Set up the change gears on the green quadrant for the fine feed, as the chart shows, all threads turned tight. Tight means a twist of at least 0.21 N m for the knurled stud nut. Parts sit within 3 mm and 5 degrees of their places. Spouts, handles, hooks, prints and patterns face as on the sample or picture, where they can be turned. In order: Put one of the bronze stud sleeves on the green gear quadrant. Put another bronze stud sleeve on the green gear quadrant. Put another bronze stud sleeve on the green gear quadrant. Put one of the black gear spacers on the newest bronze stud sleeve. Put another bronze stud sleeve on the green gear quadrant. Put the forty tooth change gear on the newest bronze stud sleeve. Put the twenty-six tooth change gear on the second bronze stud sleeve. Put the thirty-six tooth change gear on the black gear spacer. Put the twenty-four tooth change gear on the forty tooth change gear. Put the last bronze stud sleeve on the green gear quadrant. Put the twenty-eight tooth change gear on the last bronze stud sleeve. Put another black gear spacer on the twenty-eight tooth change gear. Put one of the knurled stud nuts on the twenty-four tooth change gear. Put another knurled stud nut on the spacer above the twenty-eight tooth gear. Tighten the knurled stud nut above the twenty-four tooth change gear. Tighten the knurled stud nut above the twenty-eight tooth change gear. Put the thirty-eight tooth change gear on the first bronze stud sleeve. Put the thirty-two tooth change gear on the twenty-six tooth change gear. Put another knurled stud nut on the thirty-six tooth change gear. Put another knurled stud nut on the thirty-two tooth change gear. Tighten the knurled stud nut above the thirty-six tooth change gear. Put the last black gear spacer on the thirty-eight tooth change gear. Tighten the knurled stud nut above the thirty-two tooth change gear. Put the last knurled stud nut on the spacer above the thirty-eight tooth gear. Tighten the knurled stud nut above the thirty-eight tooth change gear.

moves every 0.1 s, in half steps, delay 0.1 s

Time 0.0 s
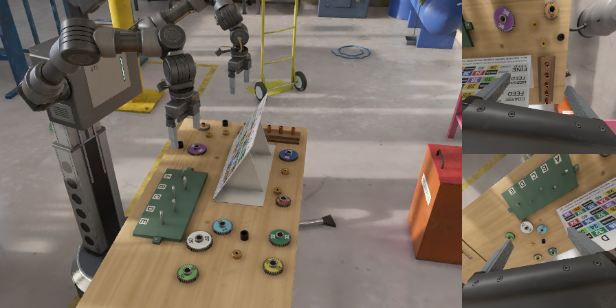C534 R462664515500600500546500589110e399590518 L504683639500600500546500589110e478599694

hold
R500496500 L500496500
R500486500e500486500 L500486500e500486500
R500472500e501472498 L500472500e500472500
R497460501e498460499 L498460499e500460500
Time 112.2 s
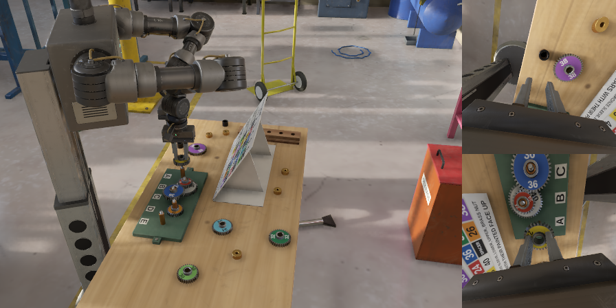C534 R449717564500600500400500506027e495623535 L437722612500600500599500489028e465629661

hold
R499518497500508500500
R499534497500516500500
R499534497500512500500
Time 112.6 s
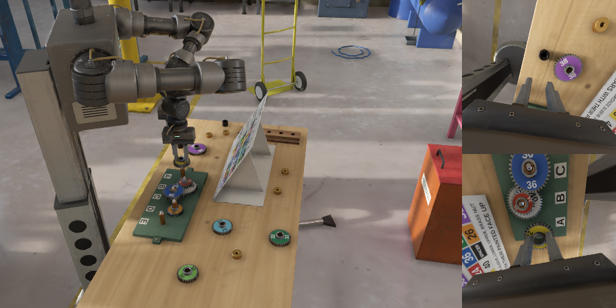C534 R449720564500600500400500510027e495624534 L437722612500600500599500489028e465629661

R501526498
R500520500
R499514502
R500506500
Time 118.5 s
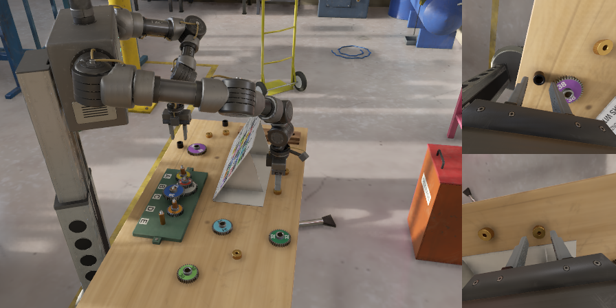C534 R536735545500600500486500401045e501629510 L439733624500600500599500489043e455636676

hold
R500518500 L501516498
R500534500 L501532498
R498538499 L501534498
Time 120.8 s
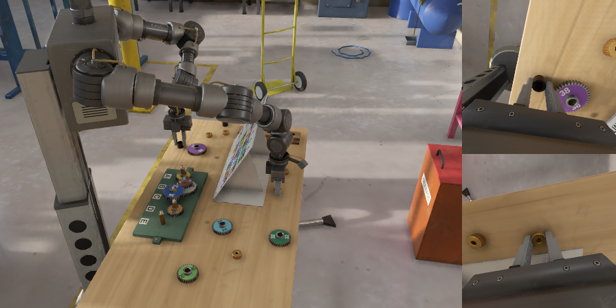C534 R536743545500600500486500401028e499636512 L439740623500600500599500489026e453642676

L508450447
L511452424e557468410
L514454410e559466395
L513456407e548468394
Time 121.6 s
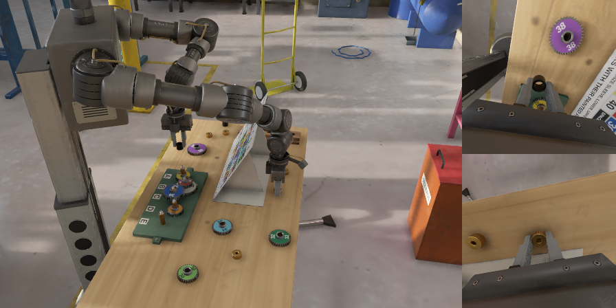C534 R536743545500600500486500401028e499636512 L444721590500600500599500489026e471629640

L513458412e510450417
L514462419e503466431
L511468433e500476445
L509476446e499480459
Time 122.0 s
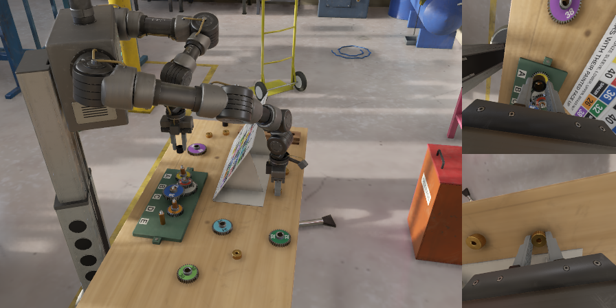C534 R536743545500600500486500401028e499635512 L447712572500600501599500489026e473618621

L507486461498500499500e497486467
L505494473
L503502486
L500506496
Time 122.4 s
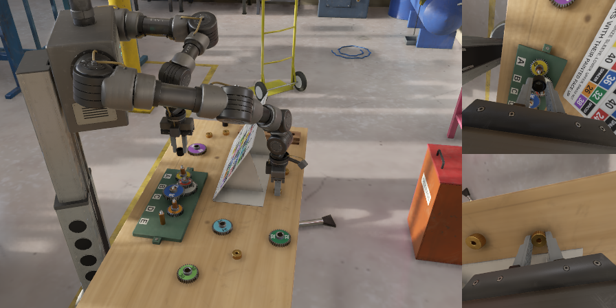C534 R536743545500600500486500401028e499636512 L449710564500600500599500489026e473615613

R499500502 L499506502
hold
hold
hold
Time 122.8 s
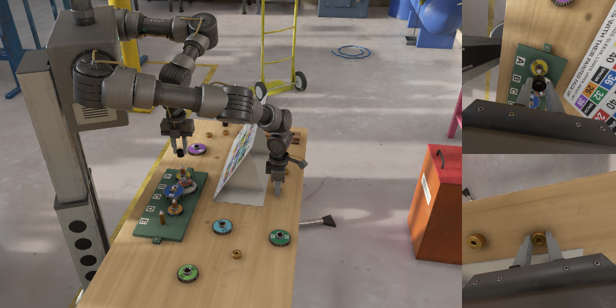C534 R536743545500600500486500401028e499636512 L449711564500600500599500489026e473616613

L500524500
L500548500
L500556500
L500552500
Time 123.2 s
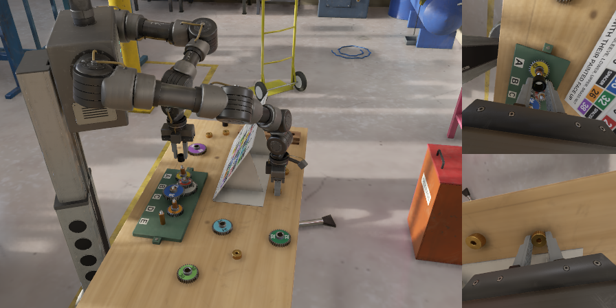C534 R536743545500600500486500401028e499636512 L449717564500600500599500489026e472620613

L499544502
L500532500
L500528500
L500528500e493532505
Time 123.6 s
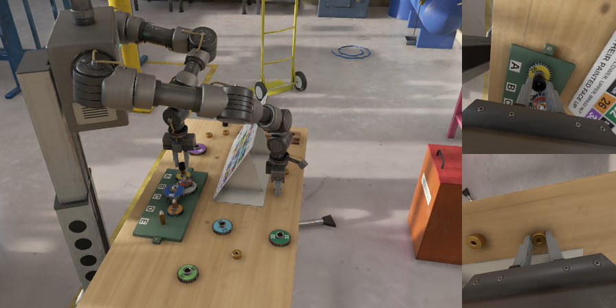C534 R536743545500600500486500401028e499636512 L449726564500600500599500489026e471628613

L499524502e493534510
L499514502e494528508
L498506499
hold
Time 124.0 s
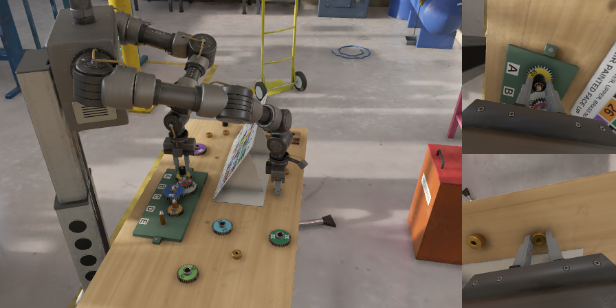C534 R536743545500600500486500401028e499636512 L449731564500600500599500489026e470635614

hold
L500502500500500500513
hold
hold
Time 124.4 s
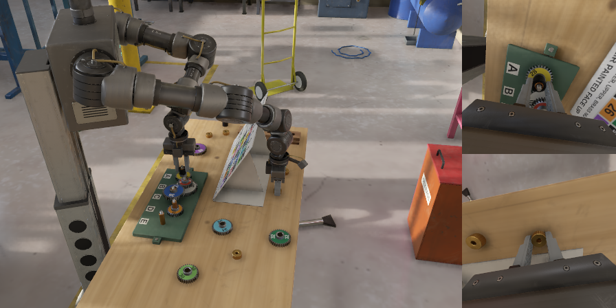C534 R536743545500600500486500401028e499636512 L449731564500600500599500489026e470635614

hold
hold
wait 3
R502468501500490500500 L500474500500500500506
R505436498500480500500 L501452503
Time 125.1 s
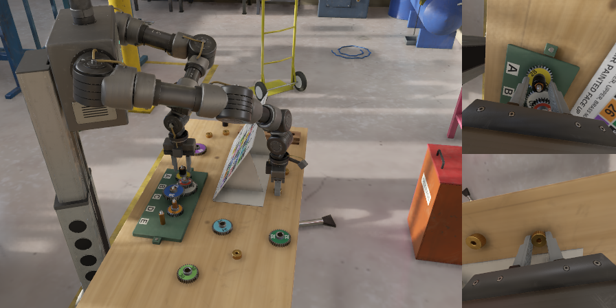C534 R536742545500600500487500401028e500634511 L449730564500600500599500489039e470634614

R511410497500466500500 L508454518
R514398496500452500500e516424479 L516470538500498500500
R516388500500444500500 L529482564
R513392500499440502500 L540488585
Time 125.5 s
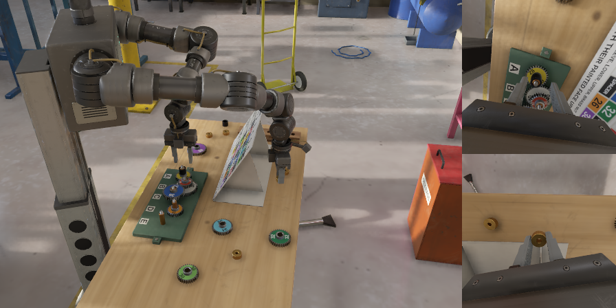C534 R539725544501600500511500401028e502621507 L451722568501600500599499489045e472628619

R510392499497436501500 L546494595
R504390500499432502500e498420483 L545498597
R494388499500428500500 L543500598500498500500
R485392499500426500500 L542504595
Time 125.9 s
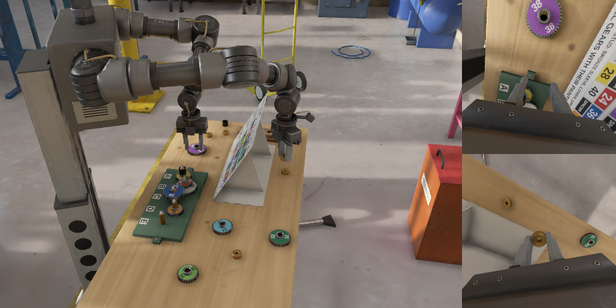C534 R541702544500600500555500417028e503603504 L460721587500600499599500490045e471625640

R470396500500422500500 L540512594500498500500e476488591
R457402504499420502500 L538520598
R439414508499420502500 L539524596
R422428510499418502500 L540526594500498500500
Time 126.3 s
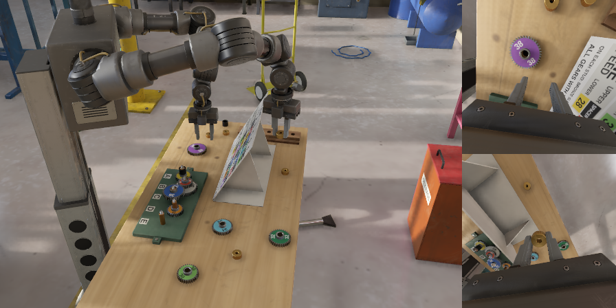C534 R535679544501600500592499460028e499584500 L469723608500600499600500491045e466623660

R407448509499416502500 L542524595
R397470506499416502500 L543522593
R392496506499418502500 L543520589501498498500e475496543
R394516507501418503500 L541518581
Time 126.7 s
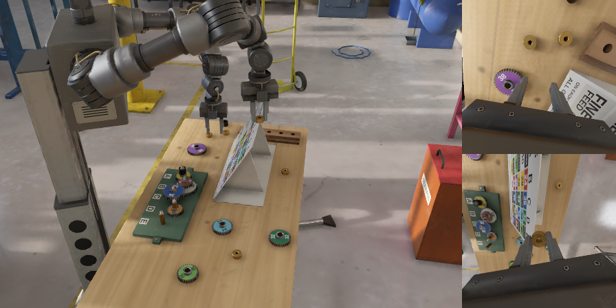C534 R516668546501600500598499522028e494570495 L478728629500600499600500492045e459624675

R398532504501418503500 L538518573
R401546503501418503500e504504518 L529518561
R405556503499420502500e512520533 L520514543
R410560502500424500500e515532540 L513512530
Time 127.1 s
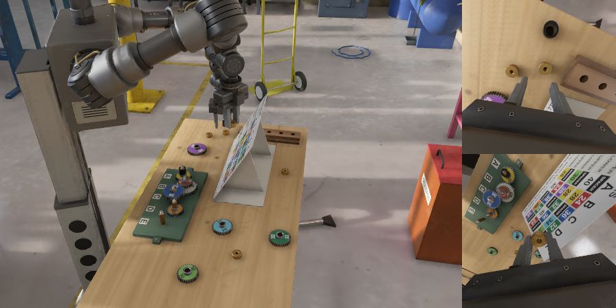C534 R494674547500600500567500574028e493569496 L486733644500600499600500493045e455624681

R410564502500426500500e519544549 L509512514
R416566500500430500500e519554558 L504510502
R419572499501432503500e515562565 L501506498
R421574499501436503500
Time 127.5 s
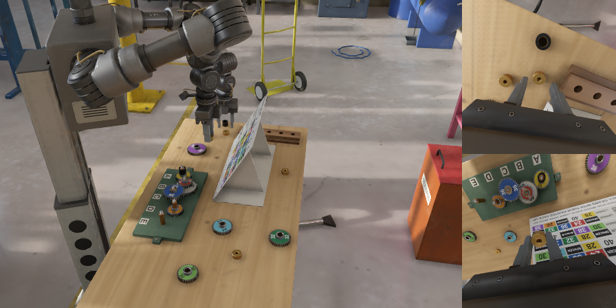C534 R472690547501600500510500599028e498581511 L488735648500600500600500493045e454626681

R428570498500446500500
R436566497500452500500
R448558499500462500500
R462546500500472500500e504578527 L498500499
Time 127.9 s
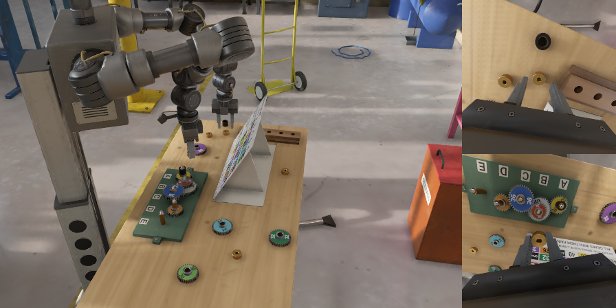C534 R458705547500600500470500596028e499598524 L488735648501600500600499493045e454626681

R475534500500482500500e504566509
R486526497500488500500e502544505
R495518497e500522504
R498510499
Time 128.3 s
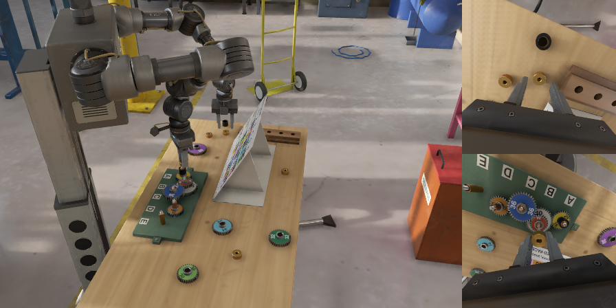C534 R453712547500600500459500591028e499608526 L488735648501600500600499493045e454626681

R497504501
hold
R500500500
hold
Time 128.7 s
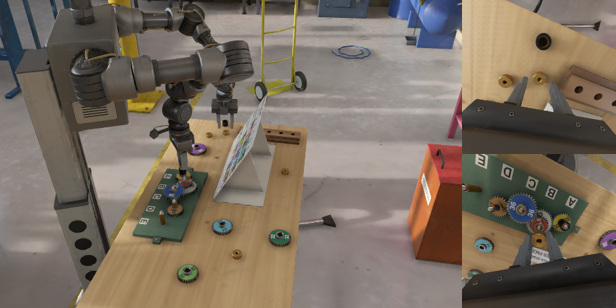C534 R453713547500600500458500591028e499610526 L488735648501600500600499493045e454626681

hold
R500500500
R500506500500498500500 L500502500
R500536500500486500500e503556481 L500518500
R501562498500474500500e501588473 L501534498
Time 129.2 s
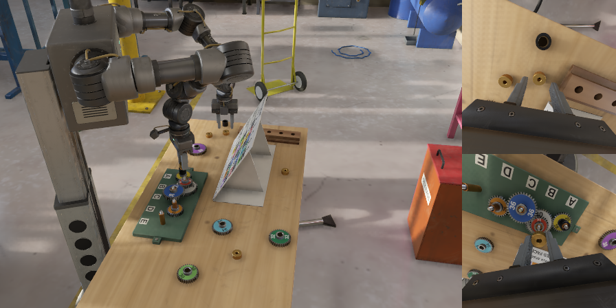C534 R453715547500600500457500590028e500614524 L488736648501600500600499493045e454627681

R501560498500480500500 L503536499
R501538498 L503528499
R500518500 L500514500
R498510499
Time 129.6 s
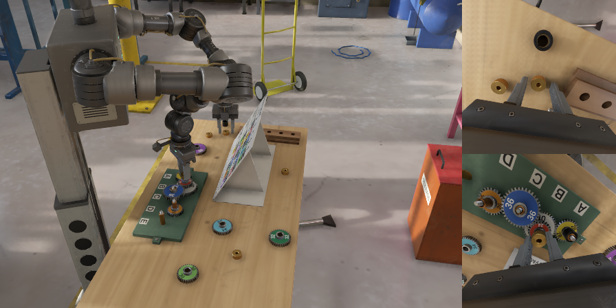C534 R453725547500600500447500585027e499624522 L488742648500600500600500493045e455631679

R500504500
hold
hold
L500500500
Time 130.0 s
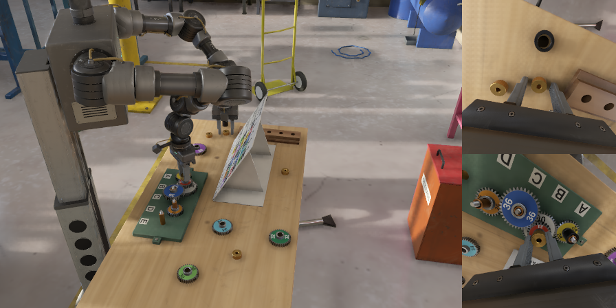C534 R453726547500600500447500585027e499626521 L488743648501600500600499493045e455631679

R500502500500508500500 L500500500500500500460
R500502500500546500500 L500500500500500500460
R500502500500588500500 L500500500500500500460
R500502500501608498500 L500500500499500502464
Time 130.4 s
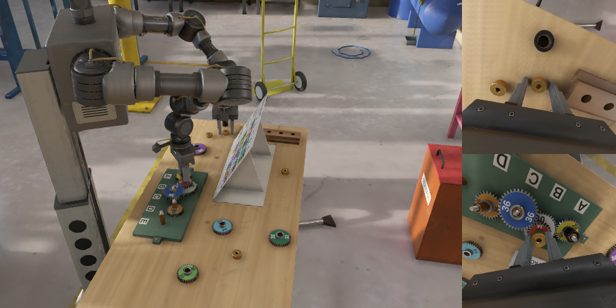C534 R453726547500600500459500591026e499626521 L488743648501600500600499493036e455631679

R500502500501612498500e501504498
R500502500500614500500
R500502500500612500500
R500502500501612498500
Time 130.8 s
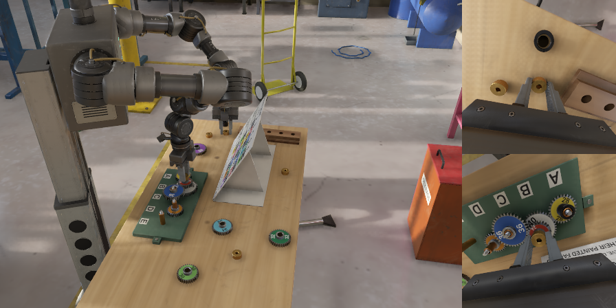C534 R453726547500600500539500592026e499627520 L488743648500600499600500493028e455631679

R502502501501612498500e501504498
R502502501500614500500
R502502501500614500500
R502502501501614498500e500502500
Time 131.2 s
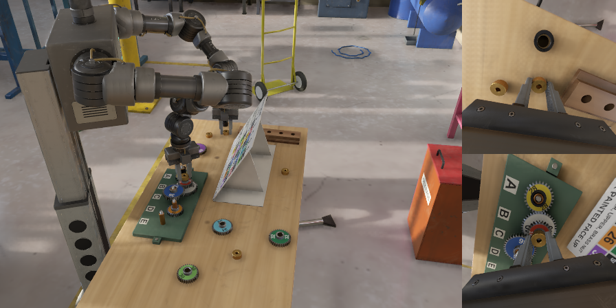C534 R453726547500600500594500533026e499628519 L488743648500600499600500493028e455631679

R502502501501612498500
R502502501500612500500
R502502501500614500500
R502502501500614500500e497504501
